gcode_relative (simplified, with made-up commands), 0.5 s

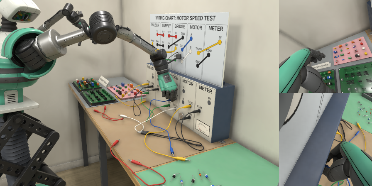R 573 -493 121, 33 22 -92, -38 -86 -34, 0, tips 13 38 124, 16 58 126, 7 45 63, -10 43 56, -22 42 51. L 510 113 354, 0 0 -100, -100 0 0, 96, tips 15 12 123, 21 -106 124, 4 -106 125, -13 -107 122, -28 -104 102. Base. Camera -320 -1164 510, 67 67 -31, 70 -71 -1

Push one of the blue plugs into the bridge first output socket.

T1 G91 G1 X-14.2 Y4.3 Z-0.2 A-0.3 B-0.7 C4.3 S1.5
T1 M100 (thumb) -9.9 -39.2 19.4
T1 M100 (index) -8.0 39.5 21.6
M100 (base) 0.2 0.0 0.0
